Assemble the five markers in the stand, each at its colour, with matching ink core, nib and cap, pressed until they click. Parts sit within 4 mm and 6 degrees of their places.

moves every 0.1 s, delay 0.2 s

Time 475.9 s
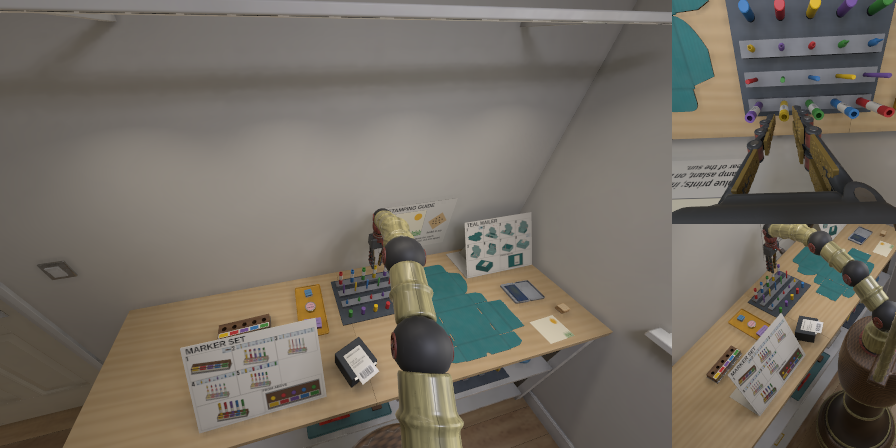C537 R550727462500600500403500476028e546618363

R500504498
R500499498
hold
hold
hold
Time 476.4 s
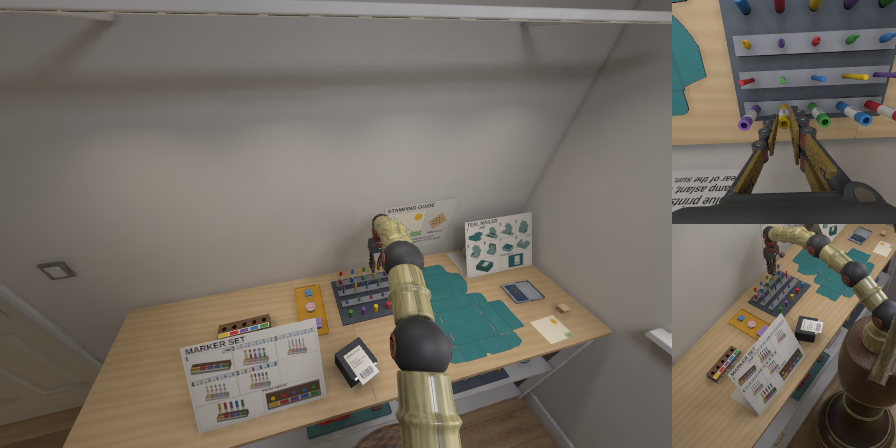C537 R550733462500600500403500476016e546621364

hold
R499491498
R499481498
R499465497
R497454494
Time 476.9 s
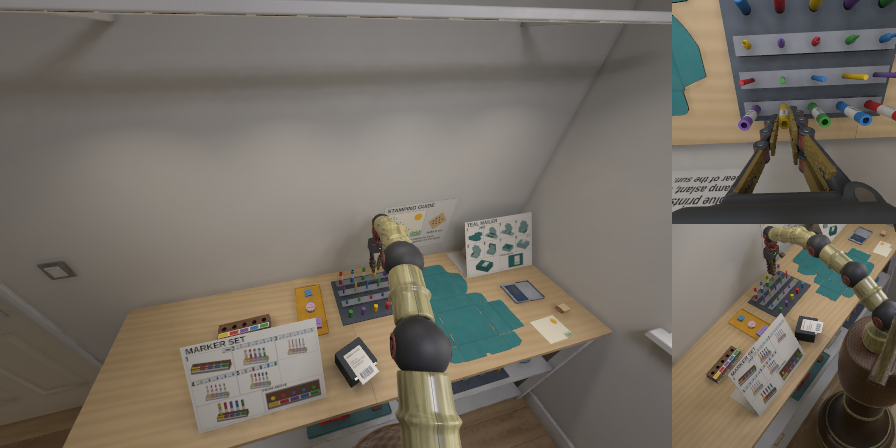C537 R550730462500600500403500476015e546619363

R489451486
R479457477
R469471468
R463485462
R459496461
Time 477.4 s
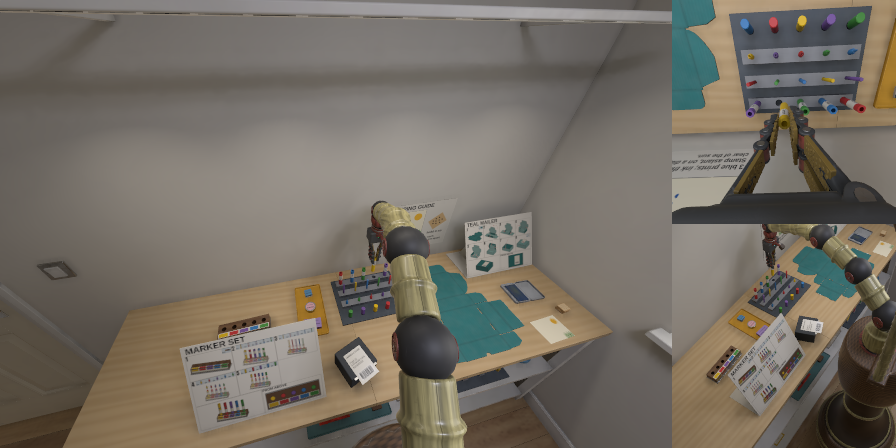C537 R544710455500600501403500476015e542597355

R458501463
R456503465
R454503467
R452503469
R450503470
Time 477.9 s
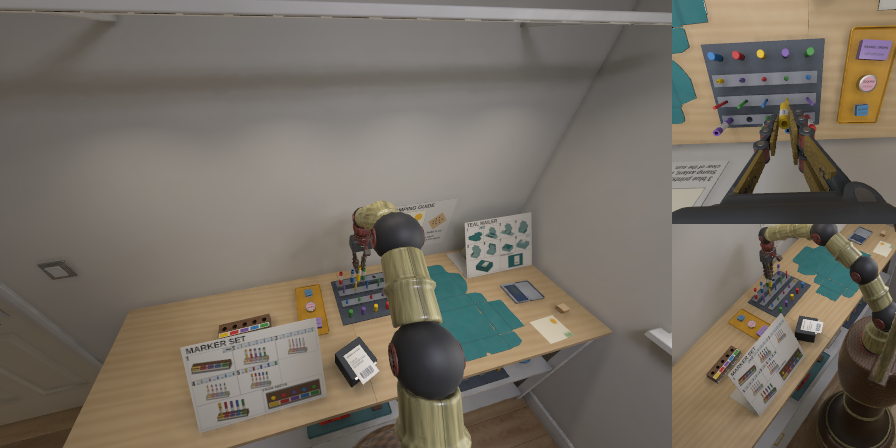C537 R520709435500600501403500476015e531584345

R450503471500499501500
R450503473
R451504474
R450503475
R450503475
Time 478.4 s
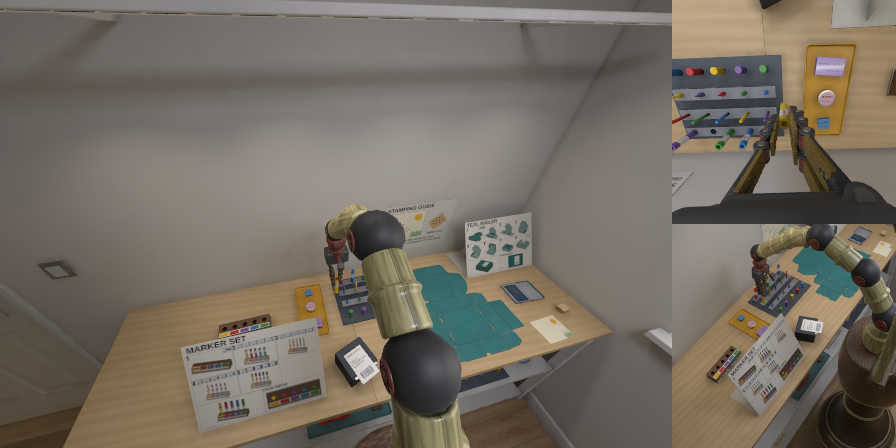C537 R496712422500600501403500475015e518579338

R450503475500499500500
R450504476
R450503477
R450504477
R451503477
